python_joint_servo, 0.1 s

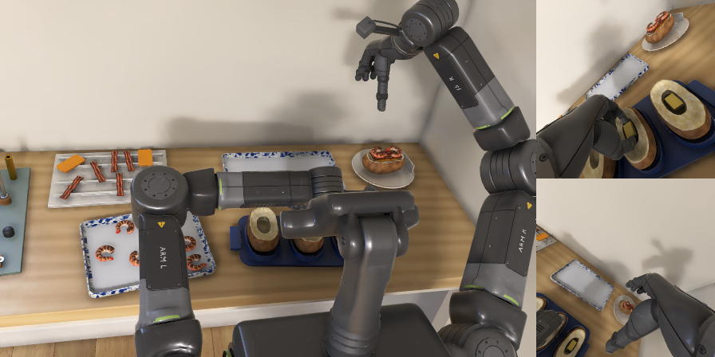R joints 133 31 -74 69 -98 103 -143, 560 -203 1226, 0 0 -100, 100 0 0, 96, tips 15 -12 123, 21 106 124, 4 106 125, -13 107 122, -28 104 102. L joints 110 4 -90 96 64 -86 85, 495 -104 922, 0 0 -100, -99 13 0, 15, tips 15 -26 124, 16 -69 124, 6 -44 65, -10 -42 57, -22 -42 52. Torso joints 185. Base. Camera -291 246 1732, 74 -23 -63, -20 -97 11
right.servo_j([2.321, 0.549, -1.285, 1.212, -1.707, 1.795, -2.500])
right.gripper.move(0.096)
right.move_thumb(0.015, -0.012, 0.123)
right.move_index(0.021, 0.106, 0.124)
right.move_middle(0.004, 0.106, 0.125)
right.move_ring(-0.013, 0.107, 0.122)
right.move_little(-0.028, 0.104, 0.102)
left.servo_j([1.919, 0.078, -1.579, 1.672, 1.113, -1.496, 1.488])
left.gripper.move(0.015)
left.move_thumb(0.015, -0.026, 0.124)
left.move_index(0.016, -0.069, 0.124)
left.move_middle(0.006, -0.044, 0.065)
left.move_ring(-0.010, -0.042, 0.057)
left.move_little(-0.022, -0.042, 0.052)
torso.move(0.185)
base.move(0.000, 0.000, 0.000)

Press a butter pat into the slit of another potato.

left.servo_j([1.921, 0.075, -1.577, 1.669, 1.115, -1.496, 1.487])
left.gripper.move(0.024)
left.move_thumb(0.016, -0.021, 0.125)
left.move_index(0.015, -0.075, 0.125)
left.move_middle(0.006, -0.045, 0.065)
left.move_little(-0.021, -0.041, 0.052)
